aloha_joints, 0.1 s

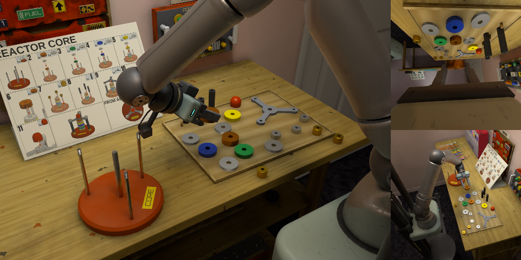R joints -30 32 18 105 -47 91 -28, 424 171 996, 10 -81 -57, 99 13 0, 43. Torso joints 500. Base. Camera -211 582 1479, 70 -42 -58, -51 -86 1
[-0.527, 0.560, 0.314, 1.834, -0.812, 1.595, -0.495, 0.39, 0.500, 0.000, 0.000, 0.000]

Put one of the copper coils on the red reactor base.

[-0.595, 0.565, 0.346, 1.757, -0.811, 1.665, -0.526, 0.29, 0.500, 0.000, 0.000, 0.000]
